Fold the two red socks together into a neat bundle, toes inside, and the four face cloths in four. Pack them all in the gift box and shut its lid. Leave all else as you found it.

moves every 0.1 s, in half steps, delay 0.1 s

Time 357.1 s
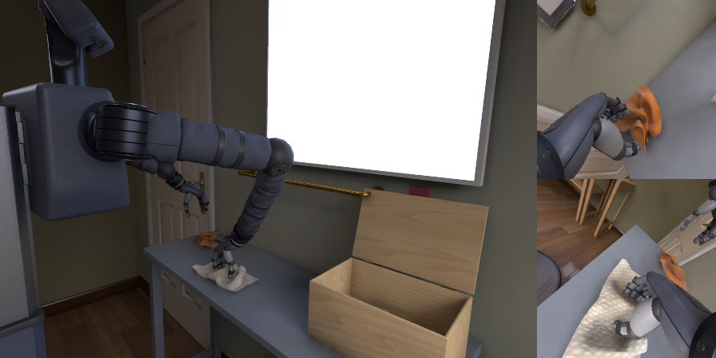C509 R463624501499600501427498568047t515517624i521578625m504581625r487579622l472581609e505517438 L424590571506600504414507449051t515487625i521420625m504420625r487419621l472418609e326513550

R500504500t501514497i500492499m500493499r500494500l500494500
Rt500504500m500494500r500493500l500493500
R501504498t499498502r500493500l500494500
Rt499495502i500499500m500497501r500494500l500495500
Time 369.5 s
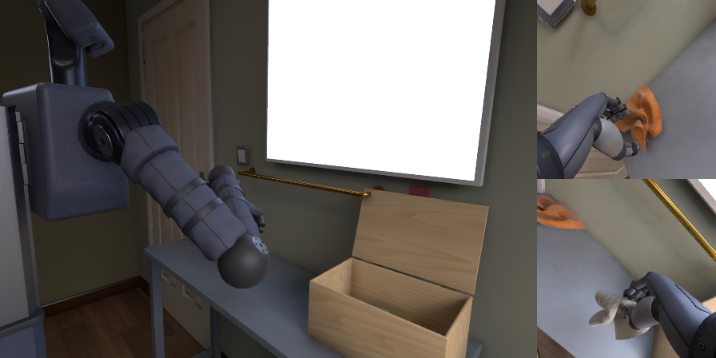C509 R483582473500600500560500580004t512541622i521560624m505560625r487557622l472558609e491560380 L424590571506600504414507449051t515487625i521420625m504420625r487419621l472418609e326513550

hold
hold
R505500491500502500500
R510498480
R512498474500502500500
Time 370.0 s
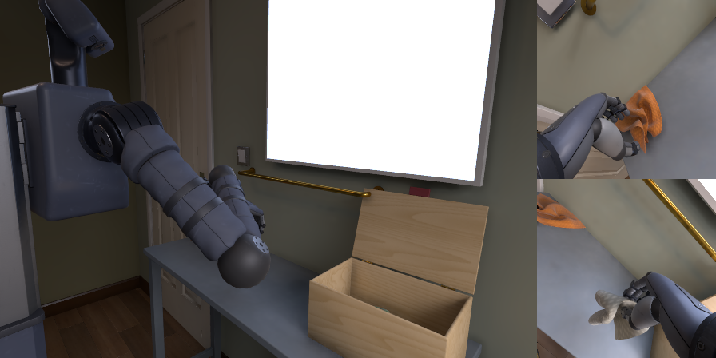C509 R484582472501600500561500579004t512541622i521560624m505560625r487557622l472558609e491559379 L424590571506600504414507449051t515487625i521420625m504420625r487419621l472418609e326512550

R514500473500504500500
R515500471
R515498469500502500500
R518498466499504502500
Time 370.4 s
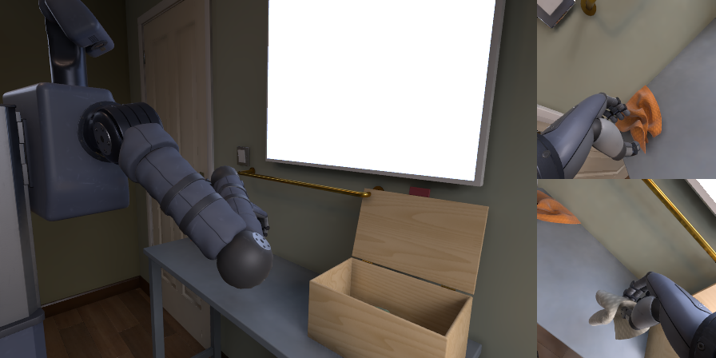C509 R488581465501600500562500578004t512541622i521560624m505560625r487557622l472558609e492554369 L424590571506600504414507449051t515487625i521420625m504420625r487419621l472418609e326512550

R519498464
R520498460500502500500
R523498459500504500500
R523498457e501446448
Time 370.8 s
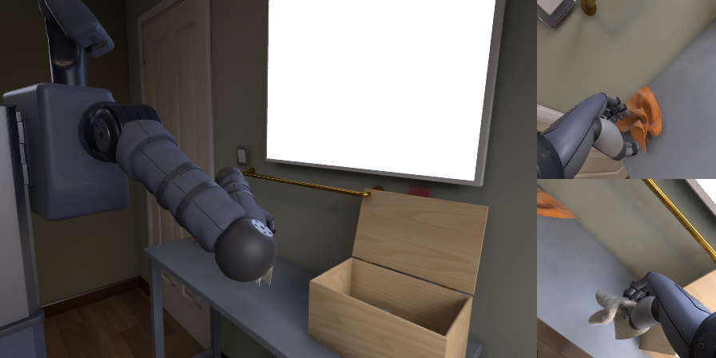C509 R492581457500600500564500577004t512541622i521560624m505560625r487557622l472558609e493547361 L424590571506600504414507449051t515487625i521420625m504420625r487419621l472418609e326512550

R524498455500504500500e501434446
R524498453
R524496453500502500500
R521496458e500416465
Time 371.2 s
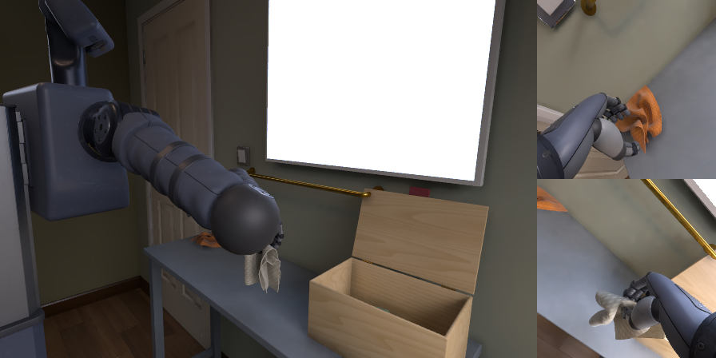C509 R497581447500600500566500575004t512541622i521560624m505560625r487557622l472558609e494531350 L424590571506600504414507449051t515487625i521420625m504420625r487419621l472418609e326512550

R516496467498502499500e479478467
R516498467
R519496456500502500500
R525494443500502500500
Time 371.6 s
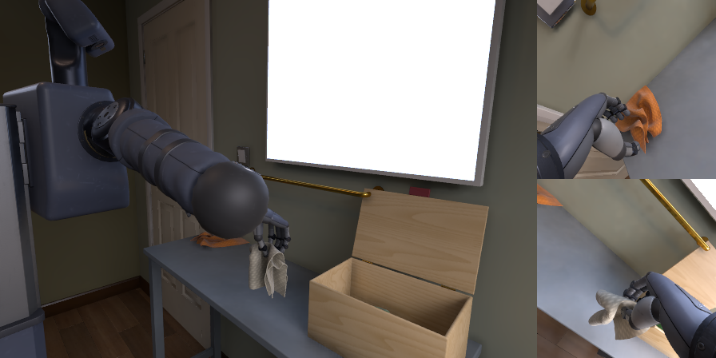C509 R501580440500600500566500575004t512541622i521560624m505560625r487557622l472558609e490523342 L424590571506600503414507449051t515487625i521420625m504420625r487419621l472418609e326512550

R529492436e412540451
R530492434499504498500e409548463
R531492436e412552474
R533492439500502500500e422550488
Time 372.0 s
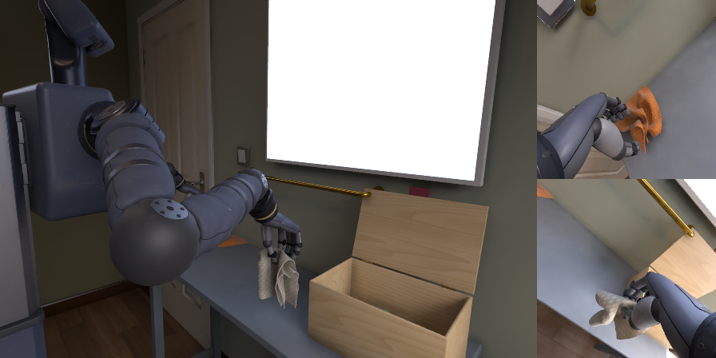C509 R507578425500600500568500573004t511541622i521560624m505560625r487557622l472558609e470532331 L424590571506600504414507449051t515487625i521420625m504420625r487419621l472418609e326512550

R533492443e438548498
R536492448500502500500e457536504
R539492453e476518503
R540492456498502499500e485520508
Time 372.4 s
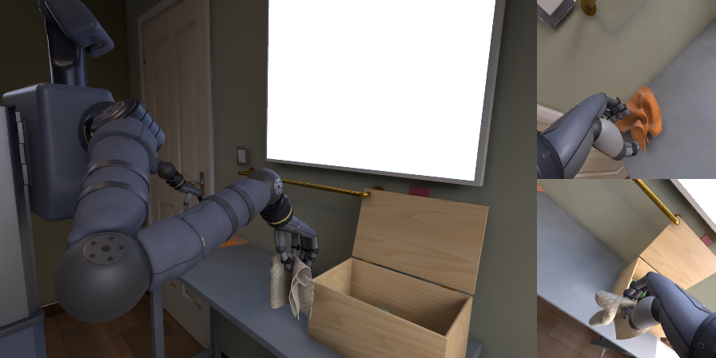C509 R515576413500600500569500572004t511541622i521560624m505560625r487557622l472558609e456542329 L424590571506600504414507449051t515487625i521420625m504420625r487419621l472418609e326513550

R540492456e491520510
R539492459500502500500
R535494465500502500500
R530496469
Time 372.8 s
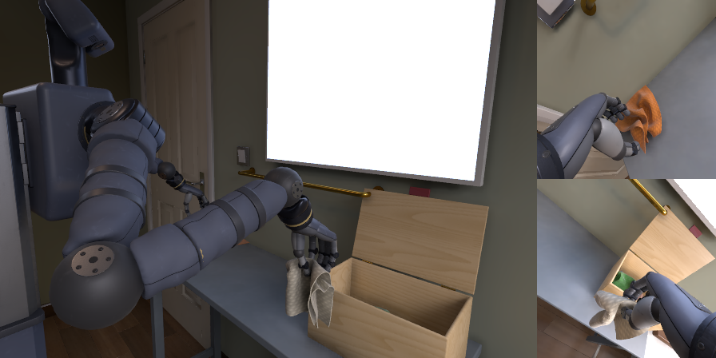C509 R524575404500600500570500572004t511541622i521560624m505560625r487557622l472558609e453545331 L424590571506600504414507449051t515487625i521420625m504420625r487419621l472418609e326512550

R525496480
R522498490
R525498501
R527500508
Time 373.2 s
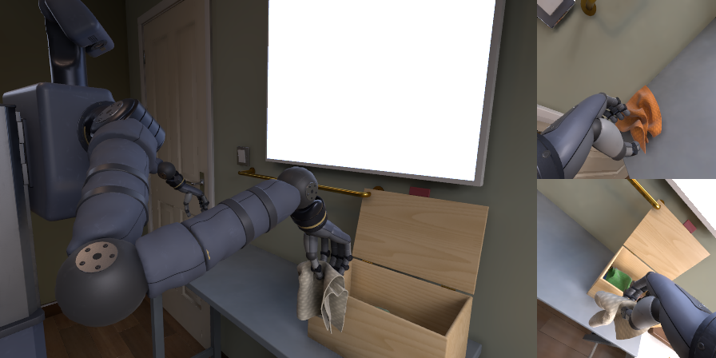C509 R529574400500600500570500571004t511541622i521560624m505560625r487557622l472558609e455544331 L424590571506600504414507449051t515487625i521420625m504420625r487419621l472418609e326512550

R527500514
R526500518
R524500518
R522502519
